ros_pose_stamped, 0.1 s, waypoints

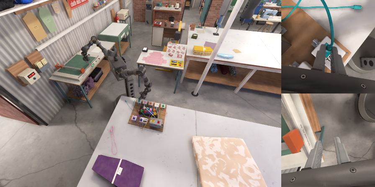R 438 -501 1081, 1 1 -100, -71 71 0, 27. L -17 613 974, 57 -14 -81, -24 -97 0, 12. Base. Camera 502 1616 2391, -31 -58 -75, -88 48 -1
right_pose: {position: {x: 0.4375, y: -0.5012, z: 1.0810}, orientation: {x: -0.381, y: 0.924, z: 0.002, w: 0.005}}
right_gripper: {position: 0.0267}
left_pose: {position: {x: -0.0167, y: 0.6130, z: 0.9745}, orientation: {x: 0.944, y: -0.116, z: 0.307, w: 0.036}}
left_gripper: {position: 0.0120}
base: {forward: 0.0000, left: 0.0000, turn_left: 0.000}

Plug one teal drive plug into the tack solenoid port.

right_pose: {position: {x: 0.4374, y: -0.5010, z: 1.0813}, orientation: {x: -0.379, y: 0.925, z: 0.006, w: 0.003}}
left_pose: {position: {x: -0.0166, y: 0.6132, z: 0.9699}, orientation: {x: 0.943, y: -0.115, z: 0.311, w: 0.036}}
left_gripper: {position: 0.0000}
